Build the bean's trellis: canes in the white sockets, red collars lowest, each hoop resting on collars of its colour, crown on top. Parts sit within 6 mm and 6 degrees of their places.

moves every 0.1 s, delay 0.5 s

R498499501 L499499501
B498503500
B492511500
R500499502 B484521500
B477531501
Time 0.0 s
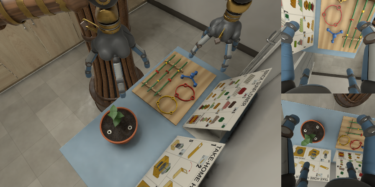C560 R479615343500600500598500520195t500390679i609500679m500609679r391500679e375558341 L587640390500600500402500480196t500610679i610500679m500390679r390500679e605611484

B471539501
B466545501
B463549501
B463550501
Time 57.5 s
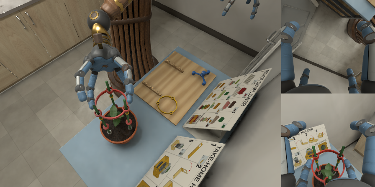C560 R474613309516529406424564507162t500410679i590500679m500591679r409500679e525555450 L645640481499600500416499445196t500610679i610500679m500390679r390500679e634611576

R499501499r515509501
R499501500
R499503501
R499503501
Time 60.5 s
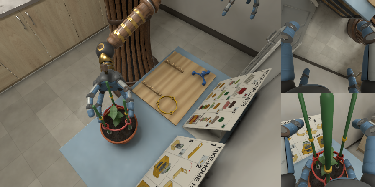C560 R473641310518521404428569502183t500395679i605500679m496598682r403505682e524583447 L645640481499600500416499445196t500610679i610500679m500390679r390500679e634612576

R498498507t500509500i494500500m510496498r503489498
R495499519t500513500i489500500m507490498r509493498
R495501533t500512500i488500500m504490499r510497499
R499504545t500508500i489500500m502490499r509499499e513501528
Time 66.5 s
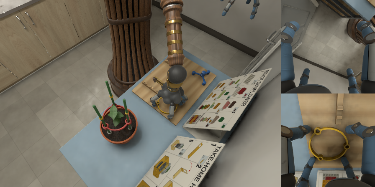C560 R538706352500600500600500505133t500424679i576500679m500576679r424500679e519581439 L645640481499600500416499445196t500610679i610500679m500390679r390500679e633611576

Rt500511500i489500500m500488500r512500500
Rt500502500i496500500m500496500r504500500
Rt500506499i490500499m500490499r510500499
Rt500511498i483500497m500484497r517500497
Rt500513497i480500496m500481496r520500496
hold
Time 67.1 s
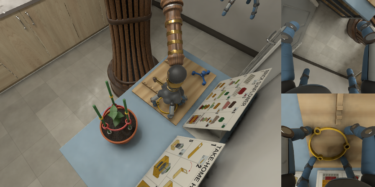C560 R538706352500600500600500505113t500434679i566500679m500566679r433500679e520581440 L645640481499600500416499445196t500610679i610500679m500390679r390500679e633611576

hold
R498487501r518500497
R498473500
R496460498499497500500
R491453497499494500500
R487449494500492500500
R484450492501490500500
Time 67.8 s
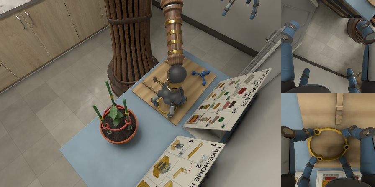C560 R538704352500600500600500505109t500435678i564500679m500564679r435500679e520580440 L645640481499600500416499445196t500610679i610500679m500390679r390500679e633611576

R481451490501489501500
R480452489500489501500
R479452489500489500500
R479452489500489500500
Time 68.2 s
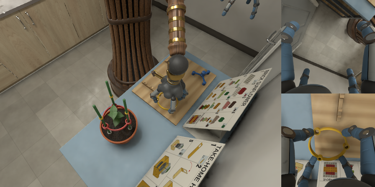C560 R535685350501600499599500513109t500435678i564500679m500564679r435500679e522565442 L645640482499600500416499445196t500610679i610500679m500390679r390500679e633611576

R479452489500489501500
R479452490501488501500
R479452489501488500500
R479453489500489500500
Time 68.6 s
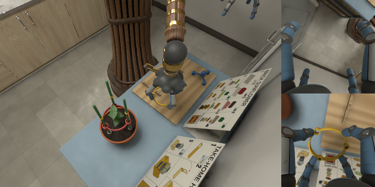C560 R526661345501600499595500532109t500435678i564500679m500564679r435500679e520551441 L645640481499600500416499445196t500610679i610500679m500390679r390500679e633611576

R478453489500489500500e488484495
R479452490500489500500e490489496
R480452489500489500500e489488494
R480452489500489501500e491492492
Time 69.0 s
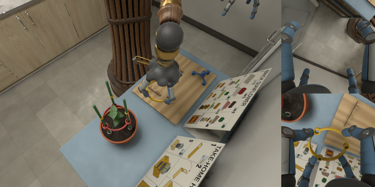C560 R517640340500600500588500548109t500435678i564500679m500564679r435500679e516539439 L645640481499600500416499445196t500610679i610500679m500390679r390500679e633611576

R476454488500489501500e493500490
R475456487500489500500e490499487
R471460484500489500500e486501481
R465467482501489500500e483505478
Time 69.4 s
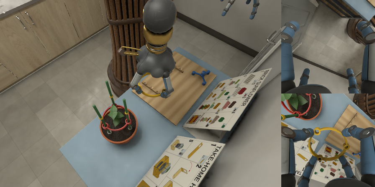C560 R509619334501600499578500563109t500435678i564500679m500564679r435500679e511530438 L645640481499600500416499445196t500610679i610500679m500390679r390500679e634612576

R461480479501489500500
R458493476500490500500i482499497r518501497
R459503477500493499500
R463507480499496499500
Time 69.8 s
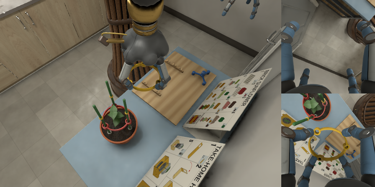C560 R497601328500600499566501575109t500435678i564500679m500564679r435500679e507529434 L645640481499600500416499445196t500610679i610500679m500390679r390500679e634612576

R471507485499498500500
R481506490
R489504496
R495501499
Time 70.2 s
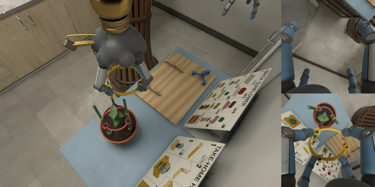C560 R482598319500600500556500583109t500435678i564500679m500564679r435500679e497530422 L645640481499600500416499445196t500610679i610500679m500390679r390500679e634612576

hold
R498500501
R498500501
hold
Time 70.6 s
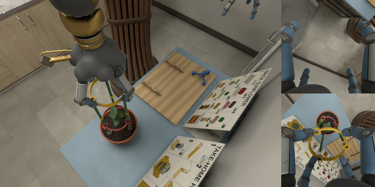C560 R473601313500600500555500584109t500435678i564500679m500564679r435500679e491532416 L645640481499600500416499445196t500610679i610500679m500390679r390500679e634612576

hold
R498504501
R498508500
R498509500501500500500
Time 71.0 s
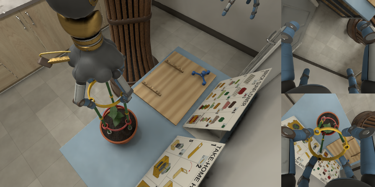C560 R473602313500600499555500584109t500435678i564500679m500564679r435500679e491532416 L645640481499600500416499445196t500610679i610500679m500390679r390500679e634612576

R498509500
R498509501
R498509501
R498513501
R498521501
